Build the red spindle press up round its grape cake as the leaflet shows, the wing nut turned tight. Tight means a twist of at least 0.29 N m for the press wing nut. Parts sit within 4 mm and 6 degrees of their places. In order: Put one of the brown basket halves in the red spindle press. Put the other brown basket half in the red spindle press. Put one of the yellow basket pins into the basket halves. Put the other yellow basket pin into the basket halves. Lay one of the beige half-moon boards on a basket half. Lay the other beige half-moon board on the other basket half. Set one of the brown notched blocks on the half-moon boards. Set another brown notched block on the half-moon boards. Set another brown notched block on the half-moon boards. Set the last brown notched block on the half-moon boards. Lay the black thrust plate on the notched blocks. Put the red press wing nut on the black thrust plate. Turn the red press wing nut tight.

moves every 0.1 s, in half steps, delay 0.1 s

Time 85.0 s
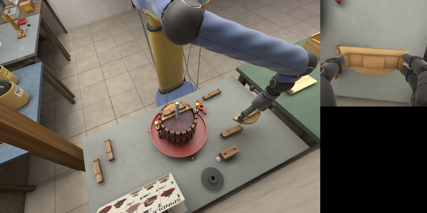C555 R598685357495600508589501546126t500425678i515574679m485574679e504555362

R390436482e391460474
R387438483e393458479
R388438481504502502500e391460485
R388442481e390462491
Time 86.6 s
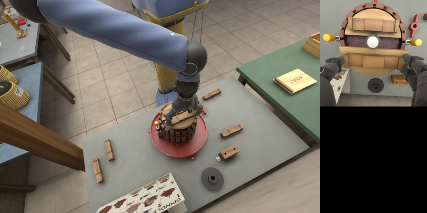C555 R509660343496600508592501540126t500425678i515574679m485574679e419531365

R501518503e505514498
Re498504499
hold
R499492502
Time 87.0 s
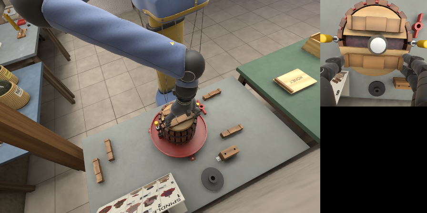C555 R508664343495600508592501540126t500425678i515574679m485574679e419533365

R500498504
R499500506
R499502508
R499504508
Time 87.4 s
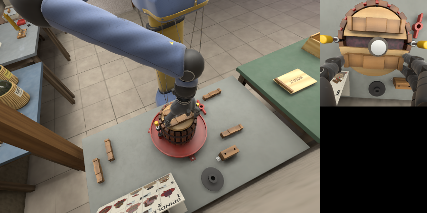C555 R508665343495600508592501540126t500425678i515574679m485574679e419534365

R500504509
R499506506
R501506503
R501504503
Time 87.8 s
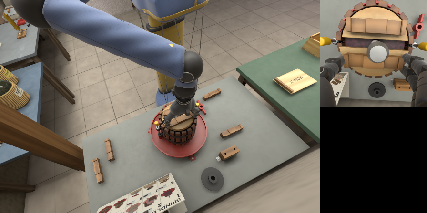C555 R508667344495600508592501540126t500425678i515574679m485574679e419535365

R501504503
R501506503
R501506503
R501506503
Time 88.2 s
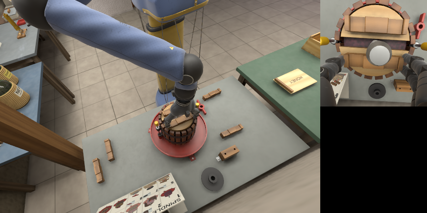C555 R508669344495600508592501540126t500425678i515574679m485574679e419536365

R501504503
hold
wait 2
R500498504t500511501i500491501m500491501
Rt500499500i500500501m500500501
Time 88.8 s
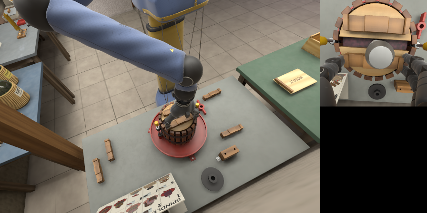C555 R508670344495600508592501540126t500425678i515574679m485574679e419537365

R501496503t500499500i500502500m500502500
R501494503t500498500i500503500m500503500
Rt500497500i500503500m500503500
Rt500494500i500505500m500505500
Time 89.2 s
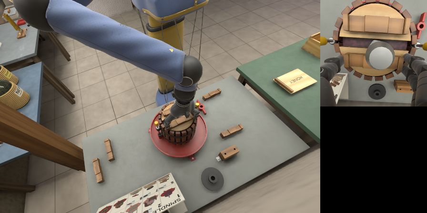C555 R508670344495600508592501540131t500423677i515576679m485576679e419537365

hold
Ri500502499m500502499
R501492503t500497499i500503499m500504499
R501468503500502500500t500496499i500505499m500505499
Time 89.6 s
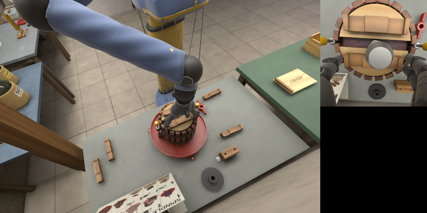C555 R508670344495600508592501540142t500417677i515581679m485581679e419537365

R494442499498504499500e479472508
R465436489493518497500t500497500
R432446481486532496500
R406470476485540495500
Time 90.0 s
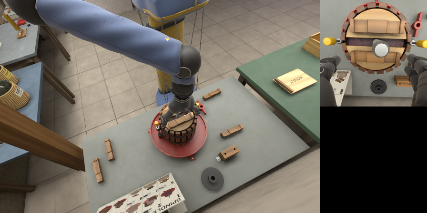C555 R505661342497600506594501534150t500413676i515586678m485586678e413532368

R398490475485544495500
R394506477485544495500e402512559
R395514480486542496500
R395520484486542496500
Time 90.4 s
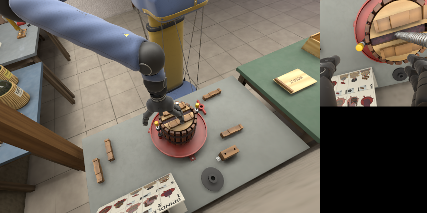C555 R484658337501600495600499504151t500412677i515586678m485586678e391534380

R393530490487540499500
R395534491488540501500
R398540494490540502500
R400544493492538503500
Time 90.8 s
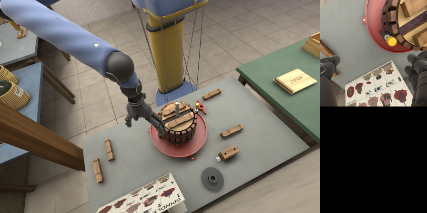C555 R461664333499599487596497474151t500412677i515586678m485586678e374538392

R399548495492538503500
R401550496494538504500
R403552497493538506500
R403554497493538506500
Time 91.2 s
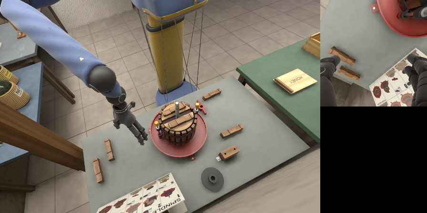C555 R439675331493598483585497447151t500412677i515586678m485586678e366542401

R403552497494538504500
R401552496497538503500
R403552497496538505500e497510503
R406552496498536505500e504510495
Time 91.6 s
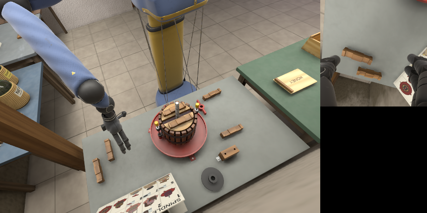C555 R418687330486598484567497425151t500412677i515586678m485586678e362545405

R408550495498536505500e509510491
R420552498499532506500
R442552498499524506500
R467548501498514504500
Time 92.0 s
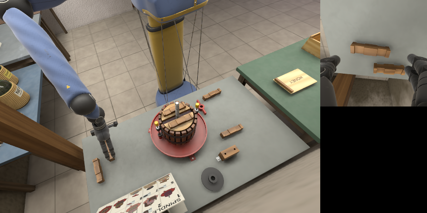C555 R399700328478597488545499411151t500412677i515586678m485586678e363546404

R488542503e515526487
R498524504e510522491
Re507512494
hold
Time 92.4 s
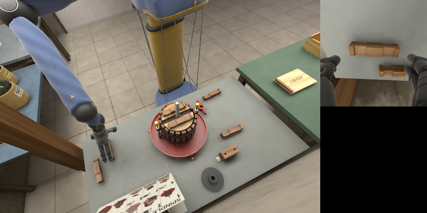C555 R394709328476596489539499408151t500412677i515586678m485586678e366551401

R500496504500500500500
R501500503
R502514501
R504530500
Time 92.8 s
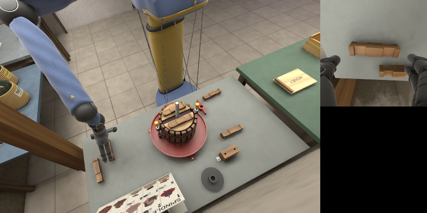C555 R394709328476596489539499408151t500412677i515586678m485586678e366551401

R506540501
R504540502
R501534503500500500500
R500524504
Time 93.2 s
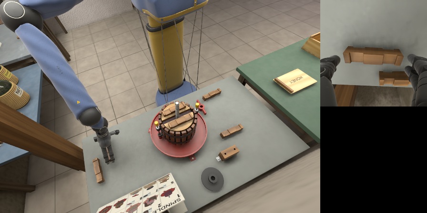C555 R394718328476596489539499408151t500412677i515586678m485586678e370554397

R498510504
R501500503
hold
hold
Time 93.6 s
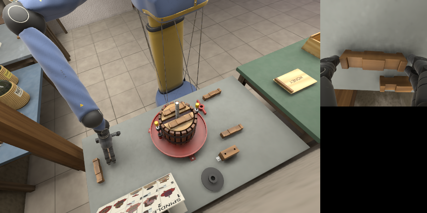C555 R394721328476596489539500408151t500412677i515586678m485586678e372556396

Rt500505500i500495500m500495500
Rt500511500i500489500m500494500
Ri500495500
Rt500502500i500495500m500495500
Rt500497500i500498500m500499500
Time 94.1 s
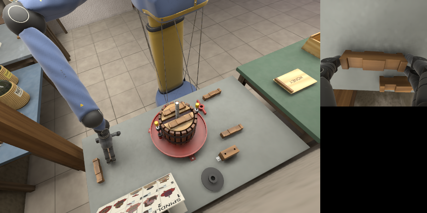C555 R394721328476596489539500408138t500420676i515580678m485580678e372556396

Rt500505503i500490502m500492502
Rt500517504i500486503m500487503
Rt500525504i500482503m500482503
R501494503
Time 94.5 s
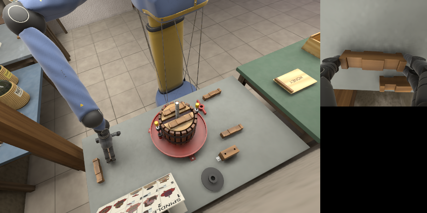C555 R395721328476596489539500408135t500420677i515577678m485577679e372556396

R501478503t500525503i500481503m500481503
R501458503
R499444502
R501442503i500480502
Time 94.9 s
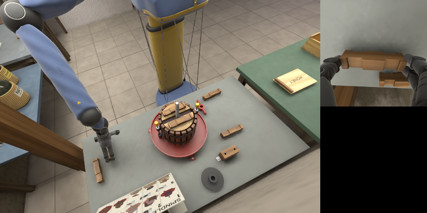C555 R394716328476596489540499408134t500421678i515577678m485577678e370555398

R501462503
hold
hold
hold
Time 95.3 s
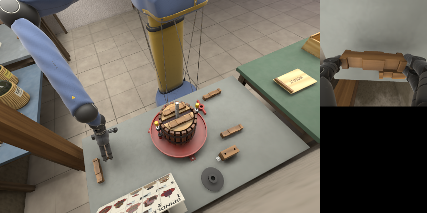C555 R394710328476596489540499408134t500421678i515577678m485577678e366552401

R511468505500492500500
R524440511500484500500
R547428518500468500500
R568430524500454500500e480478520
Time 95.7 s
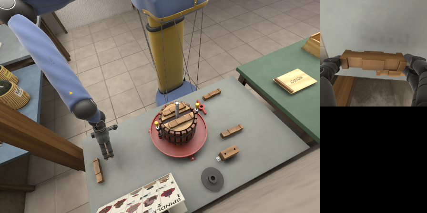C555 R400701329478597486551499414134t500421678i515577678m485577678e362549405

R578432526500446500500
R581434525502444501500
R580436527502444501500t500523503
R581434525500444500500
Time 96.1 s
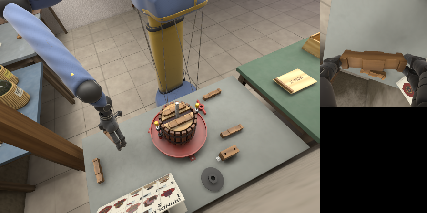C555 R414689334483596479578500438134t500421678i515577678m485577678e359546409

R580432527501446498500
R580430527503446499500
R580432527502444501500
R582432523500444500500
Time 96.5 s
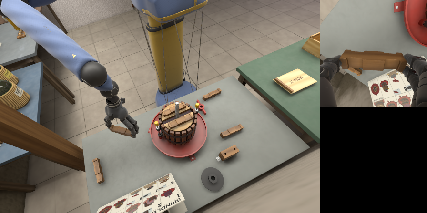C555 R434673339494597474598501480134t500421678i515577678m485577679e355543413

R582432523501446498500
R582432523501446498500
R580432522501444498500
R582434523502444501500
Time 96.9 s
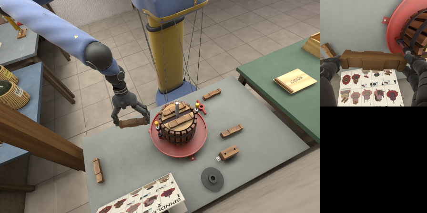C555 R451659344505596474598500521134t500421678i515577678m485577679e356542413

R582436521502444501500
R587436521501444498500
R585438520501444498500
R587440521501444498500
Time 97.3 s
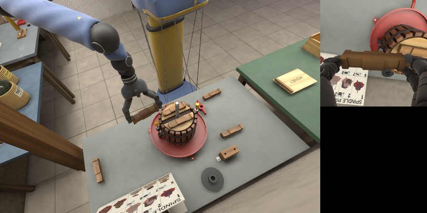C555 R467648348514597478584500555134t500421678i515577678m485577679e359541409

R590442520500444500500
R590446520500444500500
R592452519502442501500e548462451
R594460520502442501500e557456444
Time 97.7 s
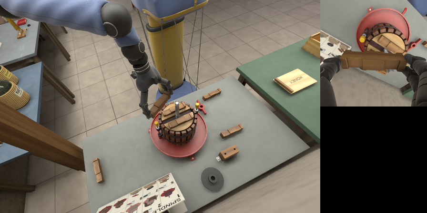C555 R485637351521597485554501584134t500421678i515577678m485577679e366538400

R601464518501438498500e567462442
R599478520501438498500
R584502517501438498500
R570526515500438500500
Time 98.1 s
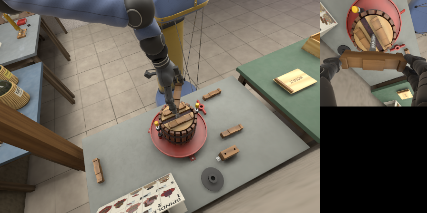C555 R508632356525597498506500600134t500421678i515577678m485577679e384530385

R543558510498440499500
R518582508499446497500e534524478
R498590505499460497500
R491582505498474499500
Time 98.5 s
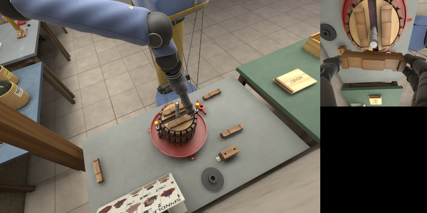C555 R513648357524597508467500595134t500421678i515577678m485577679e393534378

R490570507500486500500t500522503i500479503
R496552505
R499526502498500499500
R499506502
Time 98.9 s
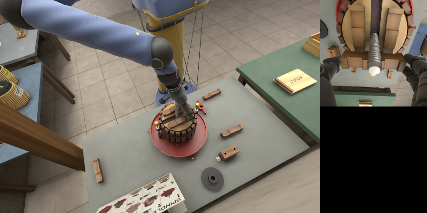C555 R512660357523597510461500592134t500420677i515577678m485577679e395539377

hold
hold
R501498503
R501502503
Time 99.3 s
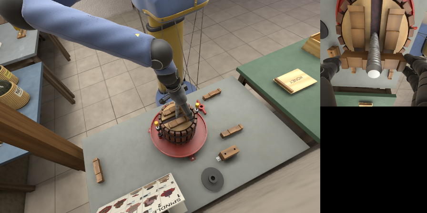C555 R512660357523597509461501592134t500420677i515577678m485577679e395539377

R500504504
R500506504500498500500
R500506504
R500508504
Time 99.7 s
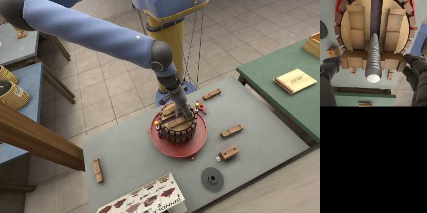C555 R512662357523597509461501592134t500420677i515577678m485577679e395540377

R501508503
R499508502e502502496
R501506503
R500506504
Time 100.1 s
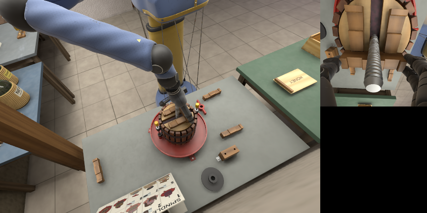C555 R512664357523597510461500592134t500420677i515577678m485577679e396541377

R500506504
R501504503
hold
hold
R501500503t500511502i500489502m500491502
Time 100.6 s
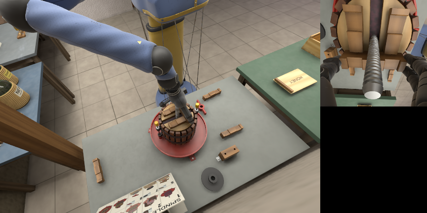C555 R512666357523597510460500592135t500420677i515577678m485577679e396541376

Rt500501500i500500501m500500501
Rt500499500i500502500m500502500
R501496503t500498500i500503500m500503500
Rt500496500i500503500m500503500
Rt500496500i500505500m500504500
hold
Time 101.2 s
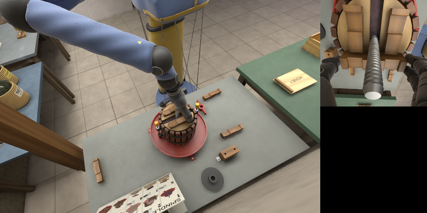C555 R512666357523597510461500592141t500417677i515581678m485581679e396541376

Rt500499500i500502500
R501492503t500498500i500502500m500502500
R503468503m500502500
R509444509498504499500
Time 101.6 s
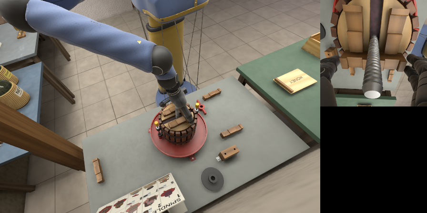C555 R512665357523597509461501592148t500414677i515585678m485584678e396541377

R536448531493516501500e507482494
R566472558488530503500
R587500571485538504500
R590524573486540502500e586522453
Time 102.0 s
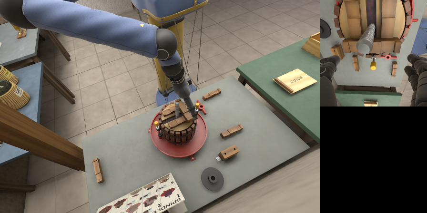C555 R521657365523597500475506597151t500412677i515586678m485586678e403539372

R588534574487542499500e599528454
R582540578489544495500e606534457
R575542579492546494500e614542461
R569548581494546493500e622550466
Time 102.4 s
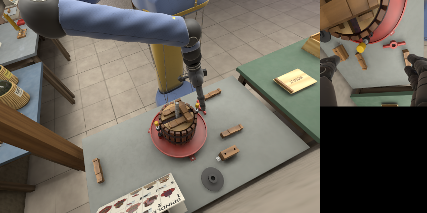C555 R539665380522596484507515599151t500412677i515586678m485586678e428546362

R566552579496548489500e624554476
R563554580496548489500
R556558581499550488500
R551560582499550487500
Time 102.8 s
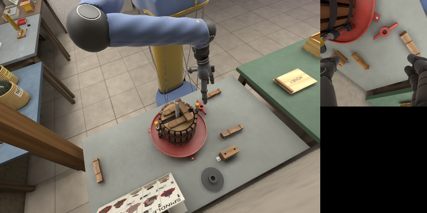C555 R552675393522594474538516591151t500412677i515586678m485586678e450554358

R546562579499550487500
R542564578501550487500e629576520
R542564578502550486500e627576530
R540564577500548485500e626572536
